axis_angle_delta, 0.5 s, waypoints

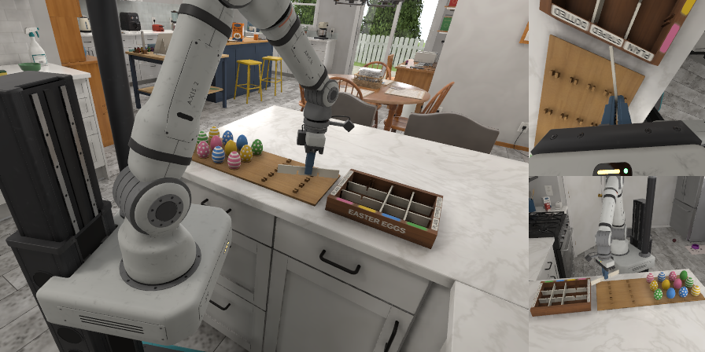R 353 347 81, -2 -2 -100, 10 -100 2, 3. Base. Camera 322 -434 475, -11 87 -48, 99 15 6

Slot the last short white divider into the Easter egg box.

position: 9.7 -0.5 -0.1; rotation: -0.03 0.05 1.00 35.2; gripper: 0.0
base: 0.0 0.0 0.0
